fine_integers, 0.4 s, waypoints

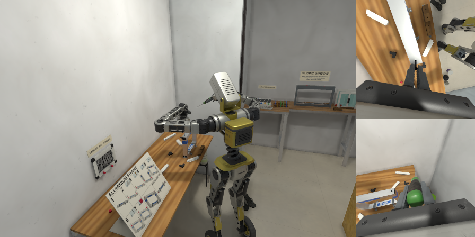R 552 -112 410, 67 47 -57, 64 -75 14, 28. L 343 240 271, 0 0 -100, -96 -26 0, 8. Base. Camera -1148 864 1061, 86 -33 -39, -38 -92 -6
55216,-11246,41011,-24277,-10013,-13349,2819,34300,23955,27081,-24945,19047,13,756,0,0,0

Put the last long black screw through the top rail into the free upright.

55205,-11249,41041,-24263,-10008,-13369,5,34295,23904,26013,-24997,18839,-58,49,-5,0,-1
